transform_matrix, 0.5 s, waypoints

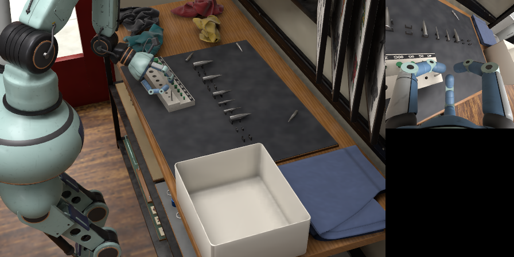R 389 62 114, 70 -51 -50, -53 -84 11, 17, tips 0 -17 133, 15 8 133, -15 8 133. Base. Camera -45 -1430 1151, 25 74 -62, 94 -34 -3
matrix: 0.477 -0.532 0.700 0.389 -0.195 -0.840 -0.506 0.062 0.857 0.105 -0.504 0.114; gripper: 0.017; thumb: 0.000 -0.017 0.133; index: 0.015 0.008 0.133; middle: -0.015 0.008 0.133
base: 0.000 0.000 0.000

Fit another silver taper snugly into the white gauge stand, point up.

matrix: 0.843 -0.298 0.448 0.432 -0.255 -0.954 -0.155 0.048 0.474 0.016 -0.880 0.107; gripper: 0.018; middle: -0.015 0.009 0.133
